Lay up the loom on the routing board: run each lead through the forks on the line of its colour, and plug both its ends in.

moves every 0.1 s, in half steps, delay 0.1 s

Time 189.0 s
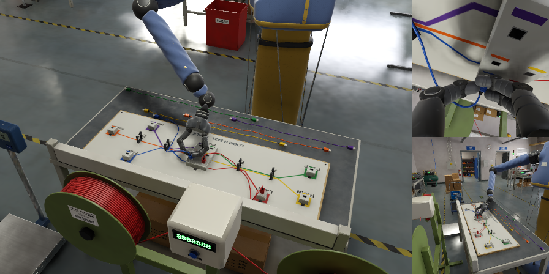C540 R487777549470569434595520477000t500488660i515499657m485519662e439654673

R509504506491510511500
R509504506493506507500
R506504505494496505500
R505504506497492502500
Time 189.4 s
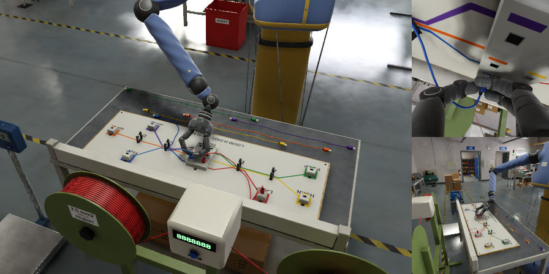C540 R488777549464563431593525474000t500488659i515499657m485519662e441656670

hold
hold
hold
R506500508502502499500e500498497
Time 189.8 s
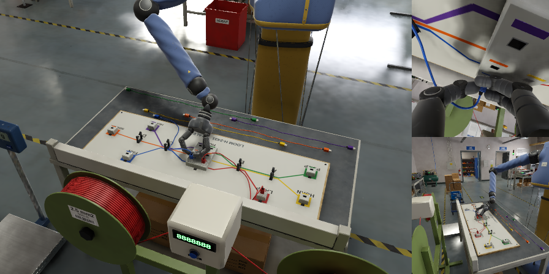C540 R488777550466561429594526477000t500488659i515499657m485519662e441655670

R507500513503504498500
R505502511499498498500
R505502511493496497500
R507502510496502505500
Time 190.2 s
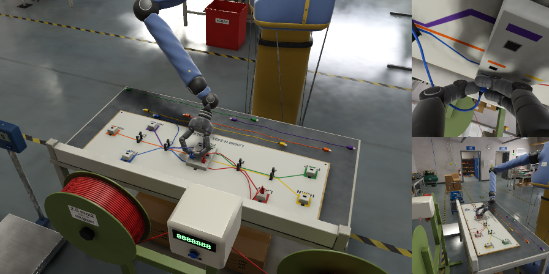C540 R488777551466562429594524476000t500488659i515499657m485519662e440655670

R509502506503510510500
R506500501506506505500
R499500498506498495500
hold
